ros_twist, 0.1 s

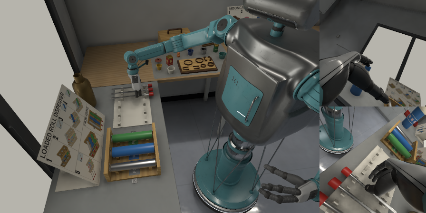R 454 -453 851, -9 -34 -94, 24 91 -35, 19, tips 15 30 124, 21 64 125, 4 64 126. L 268 320 1063, 61 -79 -7, -73 -53 -43, 96, tips 15 12 123, 21 -106 124, 4 -106 125. Base. Camera 650 472 1660, -24 -66 -71, -93 37 -4

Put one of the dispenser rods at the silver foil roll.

right_twist: {linear: {x: -0.006, y: -0.016, z: -0.073}, angular: {x: 0.00, y: 0.00, z: 0.00}}
right_gripper: {position: 0.020}
right_thumb: {thumb_x: 0.000, thumb_y: 0.000, thumb_z: 0.000}
right_index: {index_x: 0.000, index_y: 0.000, index_z: 0.000}
right_middle: {middle_x: 0.000, middle_y: 0.000, middle_z: 0.000}
left_twist: {linear: {x: 0.000, y: 0.000, z: 0.000}, angular: {x: 0.00, y: 0.00, z: 0.00}}
left_gripper: {position: 0.096}
left_thumb: {thumb_x: 0.000, thumb_y: 0.000, thumb_z: 0.000}
left_index: {index_x: 0.000, index_y: 0.000, index_z: 0.000}
left_middle: {middle_x: 0.000, middle_y: 0.000, middle_z: 0.000}
cmd_vel: {linear: {x: 0.000, y: 0.000}, angular: {z: 0.00}}
